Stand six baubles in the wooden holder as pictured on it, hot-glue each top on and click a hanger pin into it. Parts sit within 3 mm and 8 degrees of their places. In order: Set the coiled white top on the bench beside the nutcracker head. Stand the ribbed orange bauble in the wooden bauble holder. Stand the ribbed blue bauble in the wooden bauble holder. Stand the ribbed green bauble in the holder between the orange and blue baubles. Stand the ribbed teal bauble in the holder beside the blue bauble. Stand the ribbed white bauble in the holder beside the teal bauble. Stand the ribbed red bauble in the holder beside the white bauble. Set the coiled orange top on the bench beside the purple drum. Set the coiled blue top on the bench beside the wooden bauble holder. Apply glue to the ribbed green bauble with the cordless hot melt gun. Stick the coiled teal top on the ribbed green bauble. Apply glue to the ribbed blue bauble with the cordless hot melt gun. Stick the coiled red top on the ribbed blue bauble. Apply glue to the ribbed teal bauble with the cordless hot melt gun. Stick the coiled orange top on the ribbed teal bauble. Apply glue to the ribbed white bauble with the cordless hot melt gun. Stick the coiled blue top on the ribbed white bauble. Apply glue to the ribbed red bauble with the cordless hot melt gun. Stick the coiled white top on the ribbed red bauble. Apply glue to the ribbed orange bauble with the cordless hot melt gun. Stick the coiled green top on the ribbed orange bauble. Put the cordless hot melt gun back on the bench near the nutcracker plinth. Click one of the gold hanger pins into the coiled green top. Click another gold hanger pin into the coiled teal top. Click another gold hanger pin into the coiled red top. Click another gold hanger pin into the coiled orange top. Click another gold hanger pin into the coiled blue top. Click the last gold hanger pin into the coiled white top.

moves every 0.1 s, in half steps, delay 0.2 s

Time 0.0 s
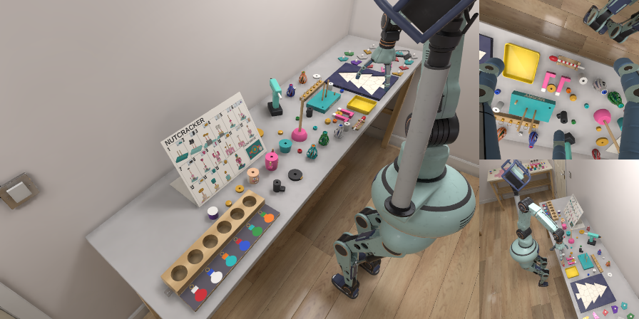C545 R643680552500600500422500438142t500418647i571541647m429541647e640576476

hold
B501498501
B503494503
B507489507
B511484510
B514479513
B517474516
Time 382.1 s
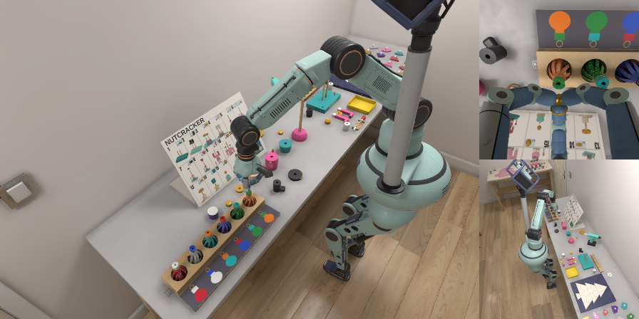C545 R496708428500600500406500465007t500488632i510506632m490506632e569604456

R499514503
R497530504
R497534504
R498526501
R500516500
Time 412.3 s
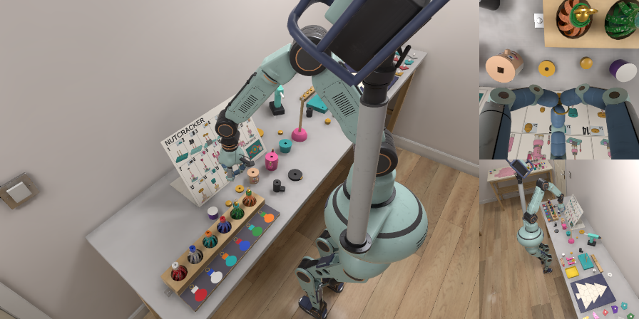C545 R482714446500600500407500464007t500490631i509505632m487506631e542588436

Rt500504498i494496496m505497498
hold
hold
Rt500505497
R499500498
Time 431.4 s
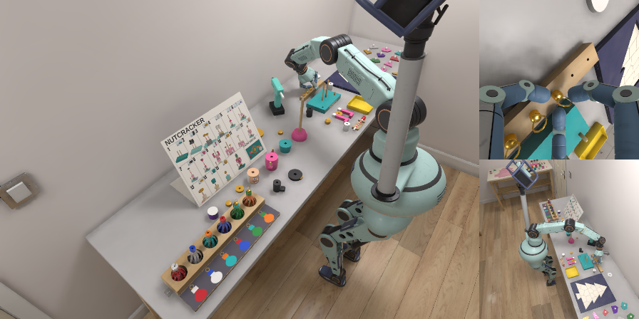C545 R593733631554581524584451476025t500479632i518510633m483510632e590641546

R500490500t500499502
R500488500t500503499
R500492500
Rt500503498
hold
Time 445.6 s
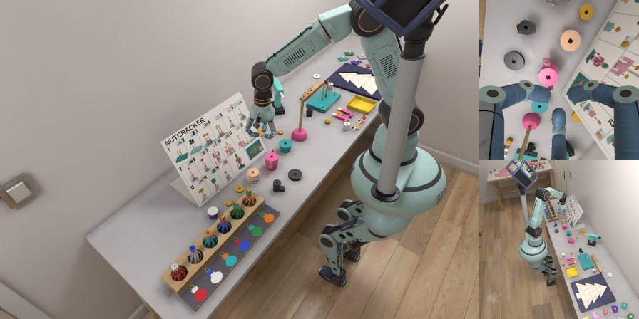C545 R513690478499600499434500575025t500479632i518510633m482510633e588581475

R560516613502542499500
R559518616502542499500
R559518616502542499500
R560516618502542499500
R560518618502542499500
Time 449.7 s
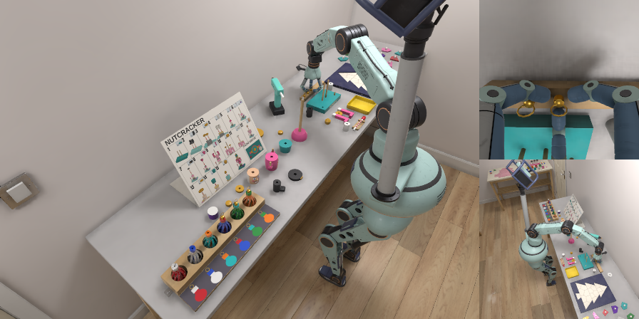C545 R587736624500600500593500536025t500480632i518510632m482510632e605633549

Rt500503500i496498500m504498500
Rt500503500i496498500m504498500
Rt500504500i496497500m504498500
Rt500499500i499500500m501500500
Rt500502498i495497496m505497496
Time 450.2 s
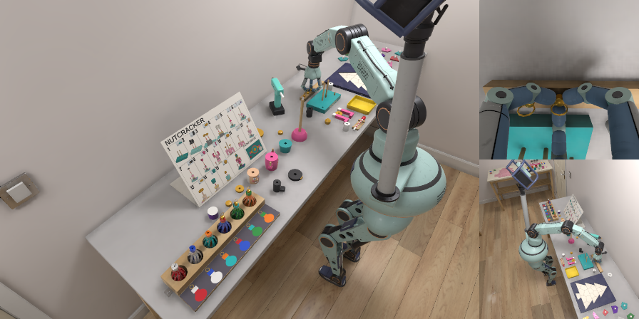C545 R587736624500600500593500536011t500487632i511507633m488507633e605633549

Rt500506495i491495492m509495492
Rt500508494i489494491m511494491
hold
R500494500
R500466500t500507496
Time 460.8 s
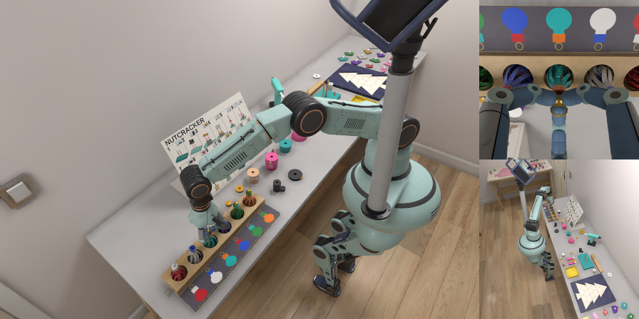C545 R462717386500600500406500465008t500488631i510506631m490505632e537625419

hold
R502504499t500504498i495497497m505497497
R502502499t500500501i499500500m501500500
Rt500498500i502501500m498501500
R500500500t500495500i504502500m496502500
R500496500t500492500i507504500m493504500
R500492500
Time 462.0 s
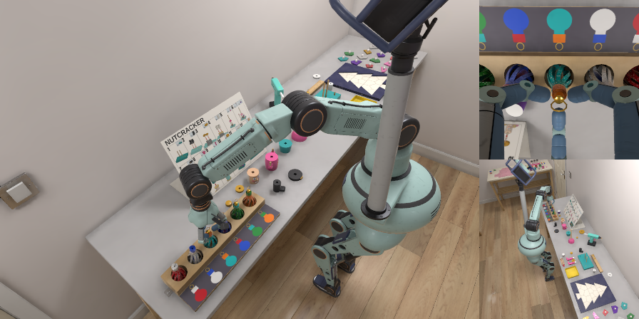C545 R462716386500600500406500465025t500480633i517510632m482510632e537625420

R500468500
R501430502500506500500
R503398505500520500500
R507386514500532500500
R523394540500538500500
R538410570500540500500
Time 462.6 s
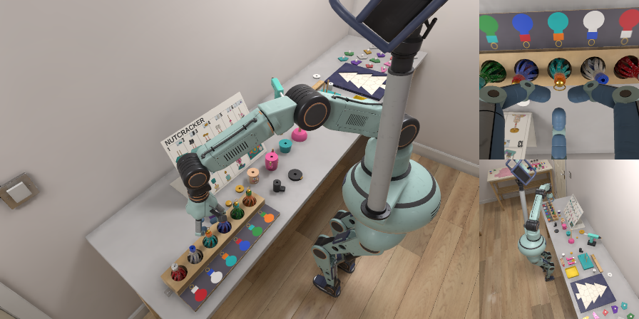C545 R462706386500600500405500469025t500480633i517510632m482510633e540619421

R549440596499540498500
R556466610499540498500
R561490615502542499500
R561502615502542499500
R560508613501540497500
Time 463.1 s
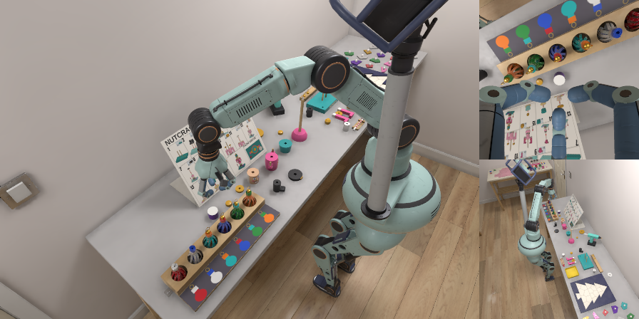C545 R472682407499600499400499508025t500480633i517510632m482510633e553598434

R560510613501540497500
R561512615502540499500
R562514617502540499500
R562514617502540499500
R559512616501540497500
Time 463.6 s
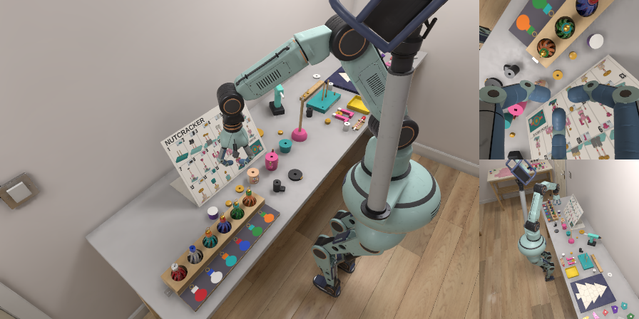C545 R487684435499600499409500542025t500480633i517510632m482510633e568585450

R560512618501542497500
R562512617502542499500
R562512617502540499500
R558512614502540499500
R558514614502540499500
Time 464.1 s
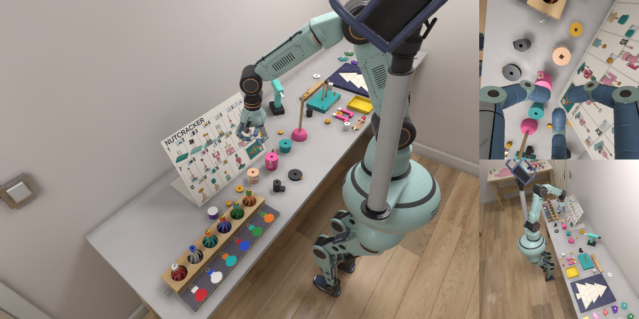C545 R503687467500600499432500573025t500480633i517510632m482510633e579580460

R560514613502540499500
R561512615502540499500
R560512618502540499500
R560514618502540499500
R559514616502540499500
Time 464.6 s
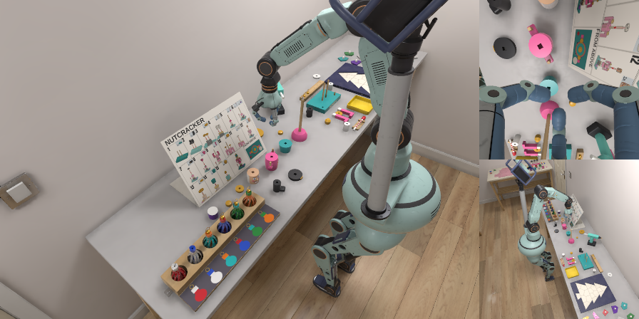C545 R521691501499600499468501595025t500480633i517510632m482510633e585579468

R557512617502540499500
R557512617502540499500
R559512616502540499500
R560514618502540499500
R560514618501542497500
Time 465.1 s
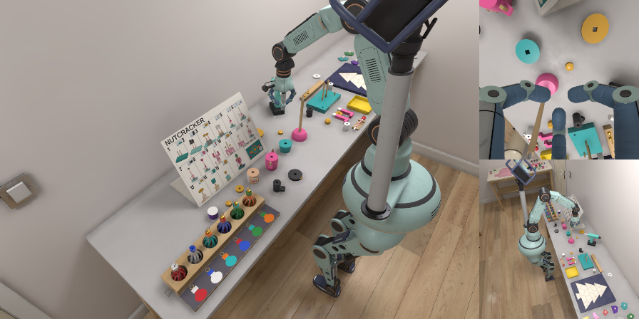C545 R538694533499600499506501600025t500480633i517510632m482510633e586582480

R557514617501540497500
R558514619502540499500
R560514618502540499500
R561514615502540499500
R560516618502540499500
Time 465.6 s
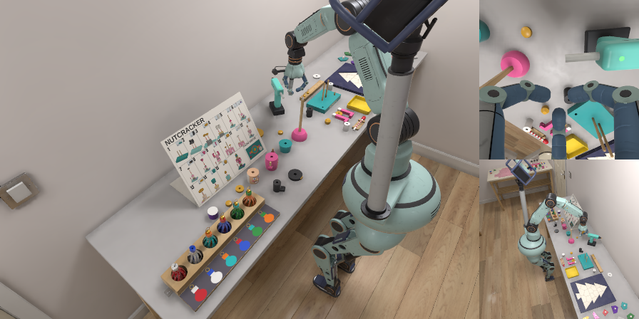C545 R554698565500600499543501590025t500480633i517510632m482510633e587591498

R560518618502542499500
R558524614502540499500
R556538610502540499500
R554554605502540499500
R542568586504538498500
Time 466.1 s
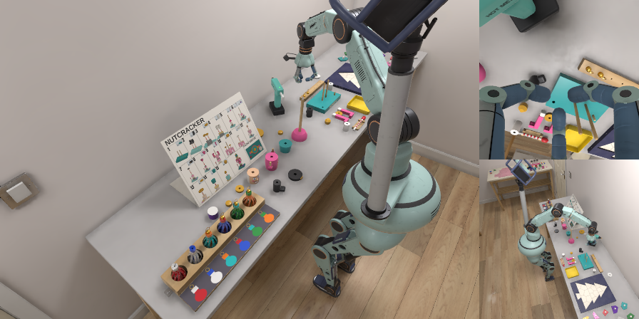C545 R570702596500600499574501568025t500480633i517510632m482510633e592609519

R530578563504534498500
R516572537503526501500
R505558515503518501500
R499530503
R498508501
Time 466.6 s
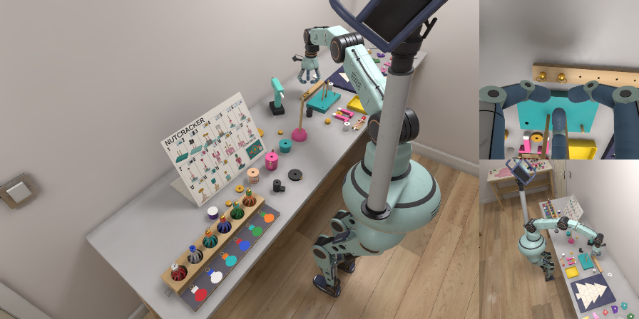C545 R581720617500600499592500540025t500480633i517510632m482510633e597635534

R498500501500500500500
hold
hold
R503522496
R504542495
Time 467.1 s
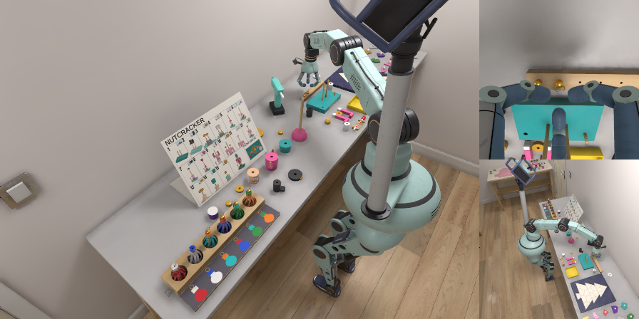C545 R581724617500600500593500536025t500480633i517510632m482510633e597638535

R504550495
R502548499
R500538500
R500526500
R500512500
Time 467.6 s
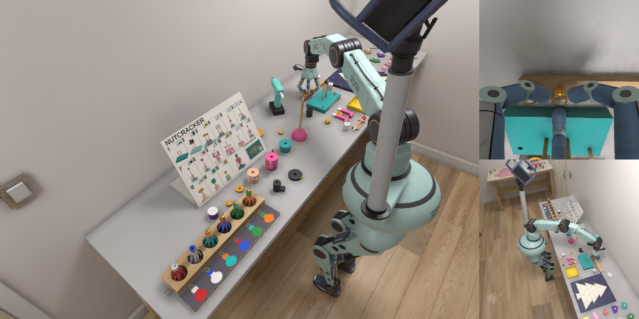C545 R582732617500600500593500536025t500480633i517510632m482510633e597641536

hold
hold
R500500500t500505500i496497500m504498500
R500498500
Rt500505500m501500500
Rt500504500i496498500
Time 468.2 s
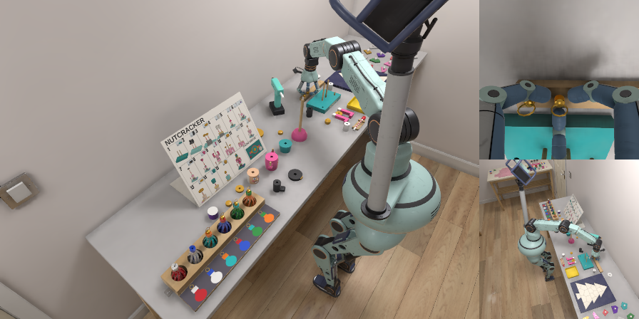C545 R582736617500600500593500536025t500480632i517510632m482510633e597643537

Rt500504500i496498500
Rt500504500i496498500m499501500
Rt500500499i498499498m503498498
Rt500502497i495496495m507496496
Rt500505495i492494493m510494494
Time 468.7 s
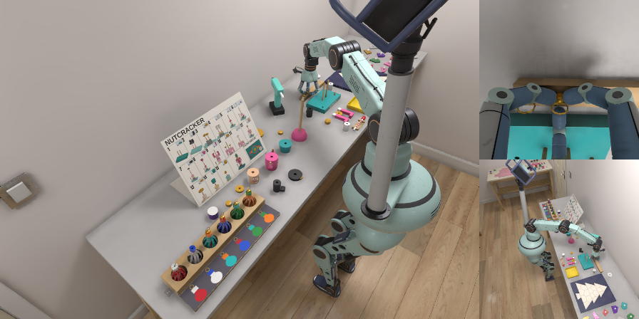C545 R582736617500600500593500536015t500487633i512507633m483510633e597643537

Rm509495494
Ri495497497m505496497
Rt500505498m504497499
Rt500503498i496498498m503498499
Rt500501499i499499499m501499499
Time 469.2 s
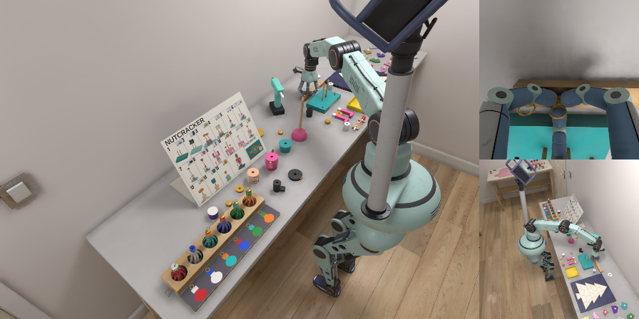C545 R582736617500600500593500536008t500488631i510505630m489507630e597643537

Rt500499500i501500500m500500499
Rt500496500i503502500m498501499
Rt500496500i503502500m497502500
Rm498501500
Rt500498500i503502500
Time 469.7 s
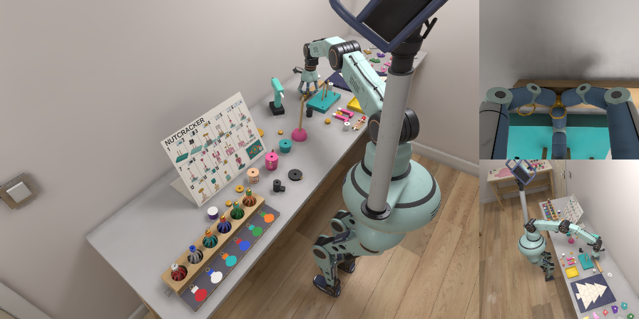C545 R582736617500600500593500536011t500486632i511506631m487508630e597643537

Rt500498500i503502501m499500501
Rt500498501i503502501m499501502
Rt500498501i502501501m498501502
hold
hold
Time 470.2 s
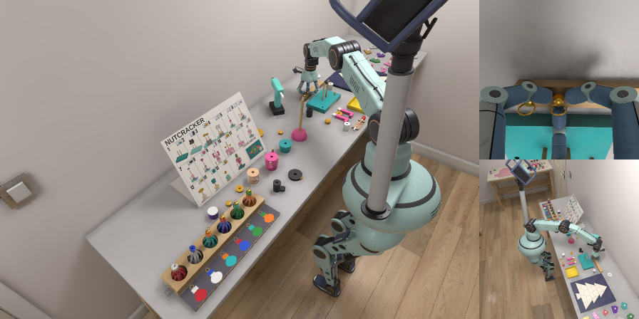C545 R582736617500600500593500536021t500481632i516509632m484509632e597643537

Rt500505501i497498501m504498501
R499498498
Rt500505500i496498500m504497500
R500500500t500505500i496497500m505497500
Rt500505500i496497500m505497500
Rt500502500i498499500m502499500
Rt500502497i496498496m504497496
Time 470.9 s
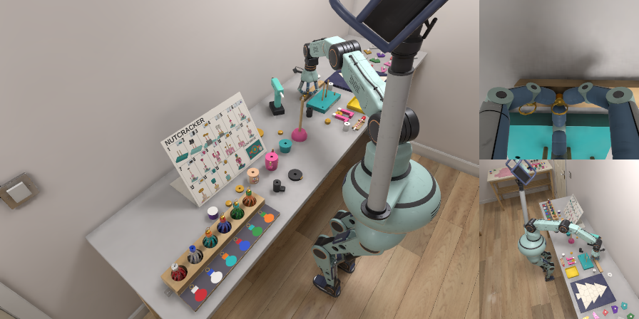C545 R582736617500600500593500536011t500487633i512507633m488507633e597643536

Rt500505494i491495492m508495492
Rt500508493i488494490m511493490
Ri489494493m511494492
Rt500507495
hold
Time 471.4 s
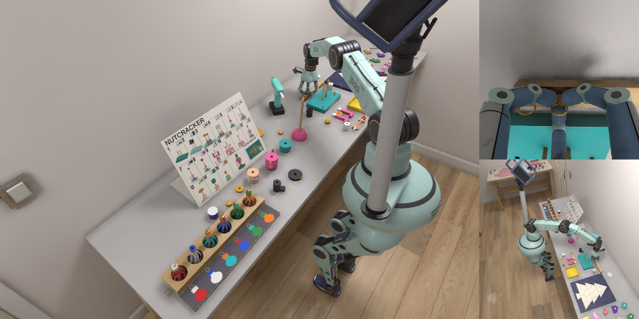C545 R582736617500600500593500536008t500488632i511506632m490505632e597643536

hold
hold
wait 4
R500466500
R500428500
R500398500
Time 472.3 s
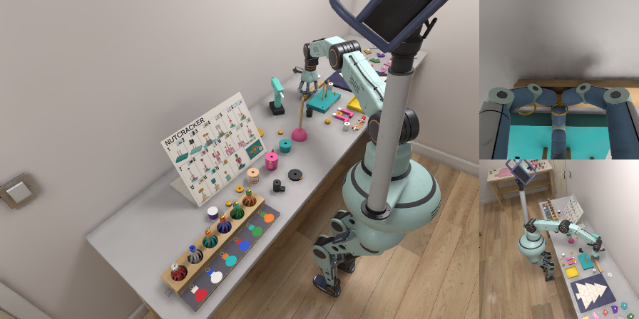C545 R582736617500600500593500536007t500488632i511506632m490505632e597643536

R498380496
R493376486
R485380470
R467402440
R454426414
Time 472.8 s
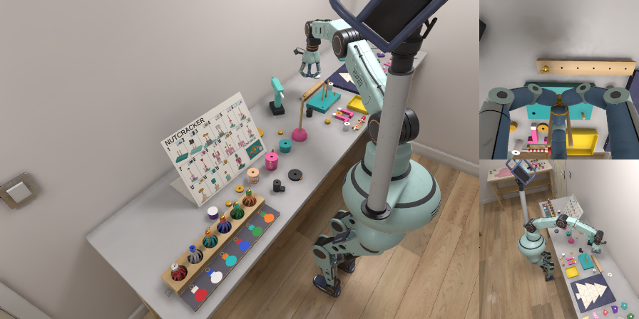C545 R581709615500600501593500536007t500488632i511506632m490505632e597628531

R445454396
R437472386
R437490386
R436498382
R438502383
